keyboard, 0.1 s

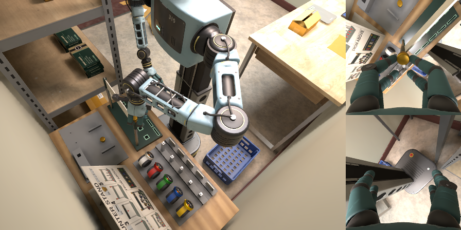R -24 1118 895, 30 79 -53, -88 45 17, 112, tips 19 -66 131, 19 66 131, -19 66 131, -19 -66 131. L -65 748 437, 0 100 0, 22 0 98, 22, tips 19 18 131, 19 -20 132, -19 -18 131, -19 16 131. Base. Camera 1880, 8 85 52, 100 -9 0

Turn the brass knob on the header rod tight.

L> a3 s3 e12 x17 thumb 0 -3 -1 index 0 4 -2 middle 0 4 -2 ring 0 -4 -2
